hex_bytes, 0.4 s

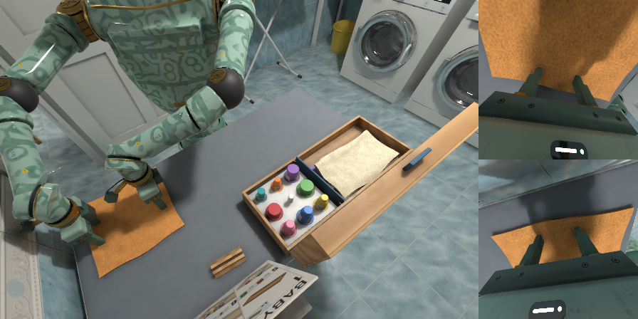R -468 606 203, 1 100 -1, -56 1 83, 61. L -307 606 305, 1 100 -1, -56 1 83, 61. Base. Camera 1422, -7 81 58, 100 8 0

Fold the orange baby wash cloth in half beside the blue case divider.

7FF80180E8118138038127FF801805800800800807800800800
